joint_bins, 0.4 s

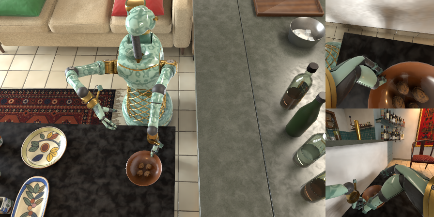R joints 129 50 74 90 128 42 -135, 467 -81 759, -1 77 -63, 99 10 11, 81, tips 13 -10 103, 18 89 104, 3 90 105. L joints 113 -15 -3 53 10 -50 156, 540 92 471, 63 -33 -70, 58 -41 71, 0, tips 14 -32 103, 18 -45 105, 3 -45 105. Torso joints 252. Camera 1104 210 1905, -52 -4 -85, -4 100 -3

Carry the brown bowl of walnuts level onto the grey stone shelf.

127 129 129 130 126 127 129 255 128 128 128 128 128 128 128 128 128 126 130 131 126 123 128 130 0 128 128 128 128 128 128 128 127 129 136
